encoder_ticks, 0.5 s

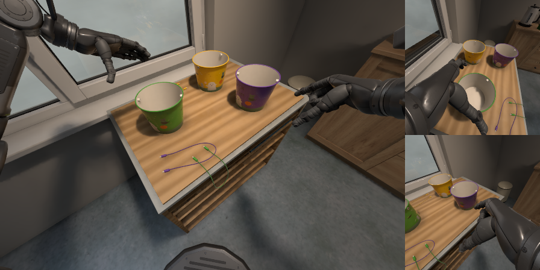R joints 90 63 -51 125 68 -70 88, 542 -173 209, 16 62 -77, 97 -26 0, 72, tips 15 -12 123, 15 105 124, 6 44 74, -10 40 66, -21 39 59. L joints 96 56 -45 80 101 -81 28, 610 277 252, -16 -61 -78, -98 18 6, 96, tips 15 36 106, 21 -130 107, 4 -130 108, -13 -131 104, -31 -125 83. Torso joints 106. Base. Head 9 34. Camera 229 13 461, 61 12 -78, 14 -99 -4
3068,2768,1472,3470,2827,1254,3053,72,15,-12,123,15,105,124,6,44,74,-10,40,66,-21,39,59,3139,2680,1538,2960,3200,1125,2364,96,15,36,106,21,-130,107,4,-130,108,-13,-131,104,-31,-125,83,106,0,0,2048,2145,2440

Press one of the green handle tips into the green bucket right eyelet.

3069,2769,1473,3471,2828,1253,3053,72,15,-12,123,15,106,124,6,44,74,-10,40,67,-21,39,59,3159,2593,1493,2904,3199,1141,2244,96,15,36,106,21,-130,107,4,-130,108,-13,-131,104,-31,-125,84,105,0,0,2048,2145,2440
